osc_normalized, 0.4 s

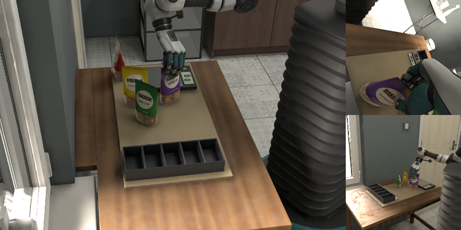R 473 -346 135, 26 4 -97, -14 99 0, 21, tips 16 29 124, 21 64 125, 4 66 125, -12 66 122, -27 69 109. Base. Camera 1309 770 991, -49 -64 -60, -80 59 2

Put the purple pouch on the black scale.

[-0.002, -0.002, 0.009, 0.000, 0.000, 0.000, 0.83, -0.002, 0.015, 0.005, 0.000, -0.040, 0.003, 0.000, -0.036, 0.003, 0.000, -0.042, 0.000, -0.001, -0.041, 0.000, 0.000, 0.000, 0.000]
